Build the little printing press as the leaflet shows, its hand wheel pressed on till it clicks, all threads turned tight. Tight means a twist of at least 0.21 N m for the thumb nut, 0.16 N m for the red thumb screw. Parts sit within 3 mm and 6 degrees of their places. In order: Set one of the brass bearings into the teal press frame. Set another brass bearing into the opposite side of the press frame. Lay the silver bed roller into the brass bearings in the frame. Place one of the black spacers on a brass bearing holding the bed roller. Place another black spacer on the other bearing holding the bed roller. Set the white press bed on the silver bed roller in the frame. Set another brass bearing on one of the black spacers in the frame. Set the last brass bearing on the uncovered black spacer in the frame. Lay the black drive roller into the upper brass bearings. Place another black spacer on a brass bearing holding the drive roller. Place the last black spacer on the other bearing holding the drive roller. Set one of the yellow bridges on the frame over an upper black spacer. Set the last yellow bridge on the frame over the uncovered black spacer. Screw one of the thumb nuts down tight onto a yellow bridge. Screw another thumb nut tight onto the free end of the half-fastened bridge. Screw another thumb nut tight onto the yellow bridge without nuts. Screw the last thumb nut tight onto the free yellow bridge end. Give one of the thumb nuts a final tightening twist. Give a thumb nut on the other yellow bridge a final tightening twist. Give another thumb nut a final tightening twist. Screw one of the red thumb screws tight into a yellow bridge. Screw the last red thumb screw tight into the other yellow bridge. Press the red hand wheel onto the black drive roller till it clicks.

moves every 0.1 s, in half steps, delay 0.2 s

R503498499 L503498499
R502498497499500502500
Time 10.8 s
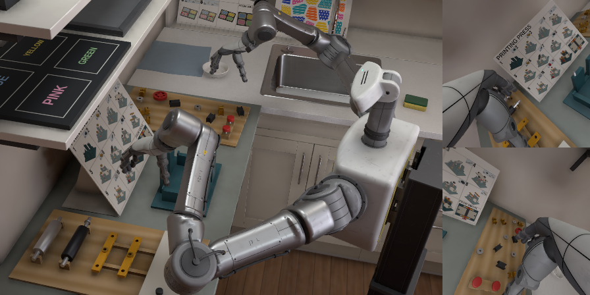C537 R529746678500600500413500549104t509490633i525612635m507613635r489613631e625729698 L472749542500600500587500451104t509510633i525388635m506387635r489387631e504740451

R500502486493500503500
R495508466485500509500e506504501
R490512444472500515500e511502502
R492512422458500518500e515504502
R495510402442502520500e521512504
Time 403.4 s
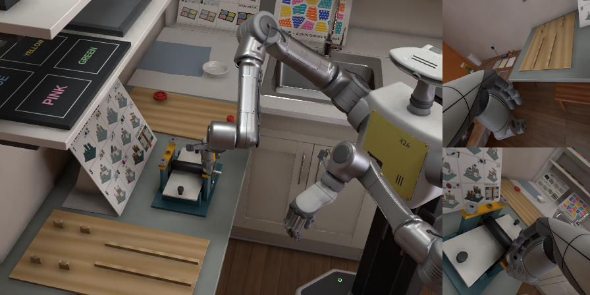C537 R513777584501600501492499600019t516533634i526569635m507567634r489546560e549678623 L575766512500600500585500553030t515472634i525426635m507427635r489426631e645730451

R502494501500478500500t500499500i501500500m500500499
R502496501500436500500t500499500e493496541
R502498501500400500500t500499500i499500500m500501500e465524601
R502500501498382499500t500499500i499501500e445560645
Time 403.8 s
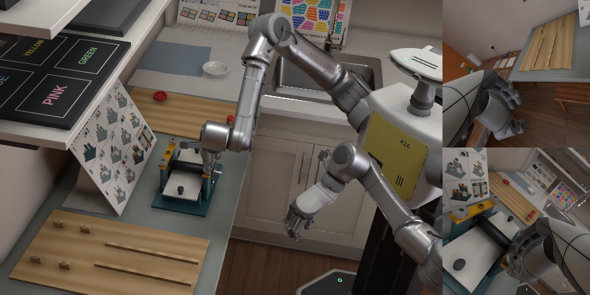C537 R513776584500600501500499600020t516533634i526571636m507568635r489546560e555672615 L575767512500600501585500553030t515472634i525426635m507427635r489426631e645730451

R501500503497380501500t500497500i499502499m500502500e451576656
R501500503497382501500t499496500i500502499m500503499e475566645
R502498501497382501500
R507500500497380498500t500499500i501500500m500501500
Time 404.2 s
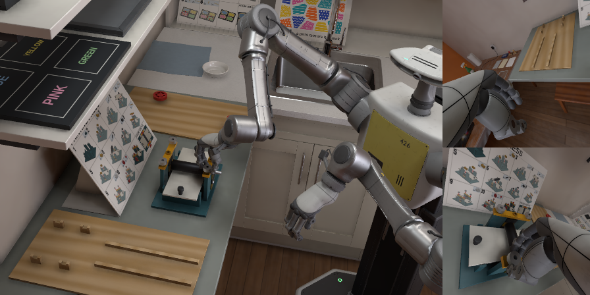C537 R513776584501600502436499577024t516532634i526573636m507570635r489546560e546681641 L576766512499600501585500553030t515472634i525426635m507427635r489426631e645730451

R508500503497380498500t500499500i500500501m500501501r500498505e521562636
R503500507498380499500m500501501r500499506e531556623
R500498507497382498500i499500500r500499505
R500498504497396498500t500499500r500499503
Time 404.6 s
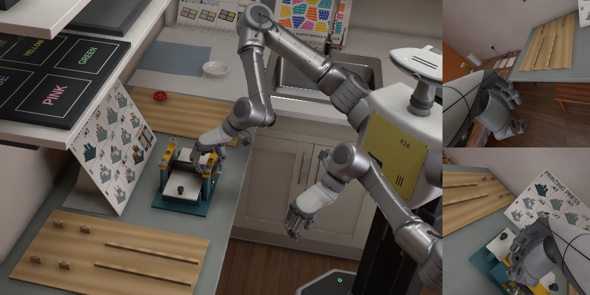C537 R514776583501600502401501488030t515528634i526574635m507574635r489545562e548692670 L575766512499600501585500553030t515472634i525426635m507427635r489426631e645730451

R500498500496412500500r500499504
R500498500497420498500e508488505
R499498502497426498500r500500503e500490493
R498496499498430499500m500501500e488510490
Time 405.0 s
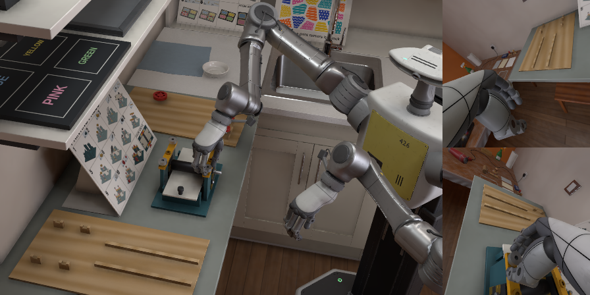C537 R514776584500600502438501422031t515527634i525574635m507574635r489544568e554698685 L575766512500600500585500553030t515472634i525426635m507427635r489426631e645730451

R500498500499430497500e475530487
R503498499499424497500t500502500i500497500m500497500r500500501e464544478
R504498498499410497500t501504500i500495500m500496500e452556463
R504498498500406496500m500496500
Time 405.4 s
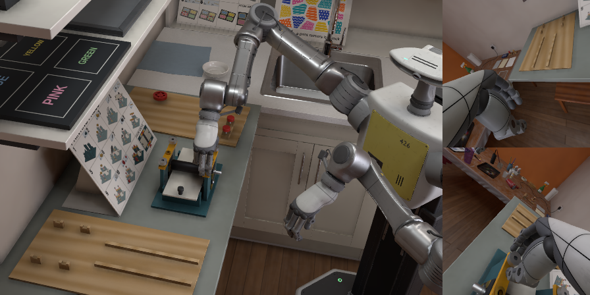C537 R513776585499600501487501401031t515527634i525574635m507575635r489544571e553700684 L575766512499600500585500553030t515472634i525426635m507427635r489426631e645730451

R505496496500426496500t501503500i500501500m500501500
R506496494499458497500t500499500i500499500m499500500
R507496497499494497500t500505499i500495499m500497499r500500499
R507498500501528498500t501514496i499491498m500492498r500500497
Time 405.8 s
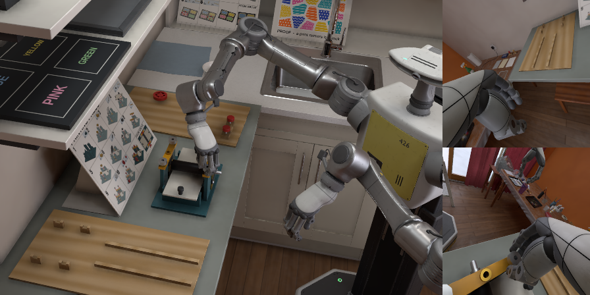C537 R512776584499600500547501412024t515531634i526571636m507571635r489544571e545708677 L575767512500600500585500553030t515472634i525426635m507427635r489426631e645730451

R504498500503564499500t502522493i498489497m500489496r500500497
R503500502502590501500t501519494m499493497r500500497
R506498501499594502500t501519494m499493497r500500497
R506498501499586502500t501518494i499489496r500500497e527486531
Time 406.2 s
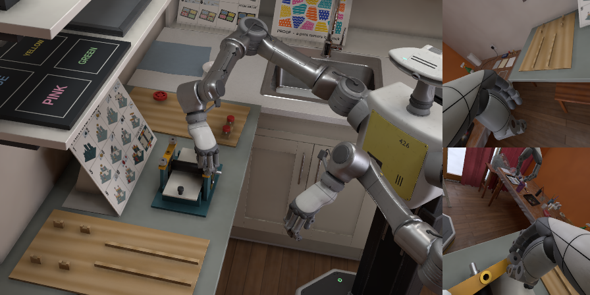C537 R512776584500600501532501405019t516533633i525569635m507568634r489544569e547707679 L575766512500600500585500553030t515472634i525426635m507427635r489426631e645730451

R506498499499582502500t501518494r500500497
R507498497497584501500t501518494r500501497
R507498497497588501500t501518494i498489497r500501497
R507498497499590502500t501519494r500501497e483500478
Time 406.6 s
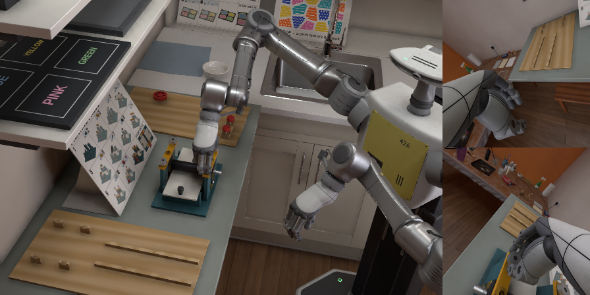C537 R513776584500600502468502405018t516534633i526569635m506567634r489544565e553705687 L575766512500600501585500553030t515472634i525426635m507427635r489426631e645730451

R506498494501602503500t501518494
R505498496501616503500t501518494r500501498
R503498495501620503500t500518494e448486399
R503498495501620503500t500518494r500501499
